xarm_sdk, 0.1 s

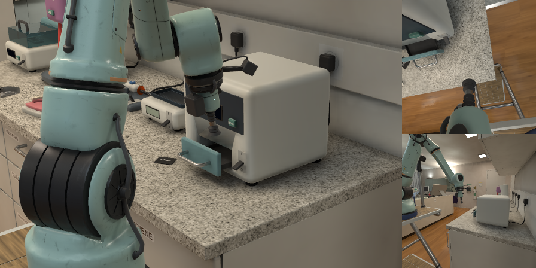R 649 164 165, 17 0 -99, 0 -100 1, 40. Camera -66 -772 615, 55 75 -36, 80 -60 -3
arm.set_servo_cartesian([648.8, 164.3, 165.3, 179.7, -9.8, 0.2])
arm.set_gripper_position(850)

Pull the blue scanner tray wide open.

arm.set_servo_cartesian([661.8, 214.1, 147.3, 179.9, -11.5, 0.2])
